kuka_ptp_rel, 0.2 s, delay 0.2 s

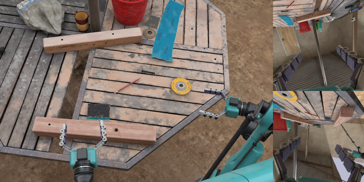R joints 73 31 160 79 107 93, 351 -413 204, 82 54 -19, -53 84 11, 116. L joints 13 -19 125 83 44 97, 495 101 381, 85 -52 -8, 52 86 -3, 116. Torso joints 60. Camera 77 251 1307, 38 -36 -85, -62 -79 5

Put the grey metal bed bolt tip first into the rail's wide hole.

R: PTP_REL {A1 -5.85, A2 -0.74, A3 -6.61, A4 -5.55, A5 -0.60, A6 -9.11}
L: PTP_REL {A1 -0.30, A2 3.45, A3 0.01, A4 -7.38, A5 2.14, A6 -2.44}
